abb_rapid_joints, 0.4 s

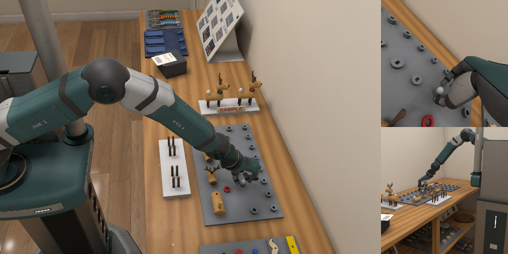R joints -92 57 83 3 0, 19 674 857, 0 0 -100, -4 100 0, 14, tips 15 27 124, 16 67 125, 7 43 74. Torso joints 673. Base. Camera 595 404 1707, -70 10 -71, 13 99 2
MoveAbsJ [-92.2,56.5,83.3,3.1,0.1], vmax, fine, tool0;
g_MoveTo 13.6;
Set_thumb [15.2,26.7,124.1];
Set_index [15.5,67.3,125.2];
Set_middle [6.6,43.1,73.7];
Set_torso [672.9];
Set_base [0.0,0.0,0.0];

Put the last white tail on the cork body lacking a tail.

g_MoveTo 5.7;
Set_thumb [15.3,32.3,124.1];
Set_index [15.6,60.7,125.3];
Set_middle [6.6,43.2,74.0];
Set_base [0.2,0.0,0.0];
